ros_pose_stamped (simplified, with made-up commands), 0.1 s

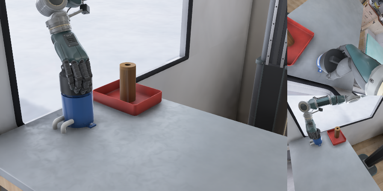R 592 -376 954, -3 -22 -98, 11 97 -22, 90, tips 16 -5 125, 22 100 125, 5 99 126, -13 93 121, -28 94 107. Base. Camera 1200 313 1298, -74 -54 -40, -60 80 2
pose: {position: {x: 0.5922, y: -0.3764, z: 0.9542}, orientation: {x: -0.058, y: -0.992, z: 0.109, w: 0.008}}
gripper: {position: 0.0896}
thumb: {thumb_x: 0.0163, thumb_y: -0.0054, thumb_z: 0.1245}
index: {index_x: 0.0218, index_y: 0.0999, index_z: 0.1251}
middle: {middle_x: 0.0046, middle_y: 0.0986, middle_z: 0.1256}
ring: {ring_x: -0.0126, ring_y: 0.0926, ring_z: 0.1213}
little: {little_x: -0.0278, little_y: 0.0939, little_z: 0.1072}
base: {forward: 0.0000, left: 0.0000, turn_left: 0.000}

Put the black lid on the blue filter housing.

pose: {position: {x: 0.5912, y: -0.3776, z: 0.9543}, orientation: {x: -0.222, y: -0.969, z: 0.110, w: 0.024}}
gripper: {position: 0.0751}
thumb: {thumb_x: 0.0166, thumb_y: 0.0300, thumb_z: 0.1256}
index: {index_x: 0.0202, index_y: 0.0726, index_z: 0.1268}
middle: {middle_x: 0.0041, middle_y: 0.0823, middle_z: 0.1252}
